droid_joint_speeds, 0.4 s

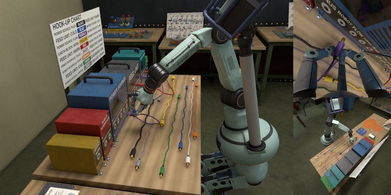R joints -35 3 106 -41 45 141, 478 209 104, 50 -8 -86, 10 -98 15, 9, tips 0 -27 146, 5 1 147, -5 2 147. Torso joints 82. Base. Camera 200 1225 719, 19 -87 -46, -98 -18 -5

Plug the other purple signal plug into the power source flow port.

[0.11, 0.13, -0.01, -0.11, -0.06, 0.23, 0.84, 0.000, 0.000, 0.000, 0.000, 0.000, 0.000, 0.000, 0.000, 0.000, 0.000, 0.000, 0.000, 0.000]
